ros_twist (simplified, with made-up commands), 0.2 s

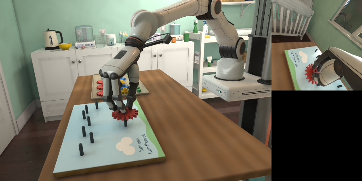R 751 467 90, -1 5 -100, 83 56 2, 13, tips 22 49 176, 34 82 178, 8 84 178, -14 61 79, -31 59 72. Base. Camera 813 1089 348, -15 -94 -31, -98 18 -5

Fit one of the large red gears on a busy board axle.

twist: {linear: {x: 0.003, y: -0.001, z: -0.027}, angular: {x: 0.03, y: 0.01, z: 0.00}}
gripper: {position: 0.000}
thumb: {thumb_x: 0.000, thumb_y: 0.000, thumb_z: 0.000}
index: {index_x: 0.000, index_y: 0.000, index_z: 0.000}
middle: {middle_x: 0.000, middle_y: 0.000, middle_z: 0.000}
ring: {ring_x: 0.000, ring_y: 0.000, ring_z: 0.000}
little: {little_x: 0.000, little_y: 0.000, little_z: 0.000}
cmd_vel: {linear: {x: 0.000, y: 0.000}, angular: {z: 0.00}}
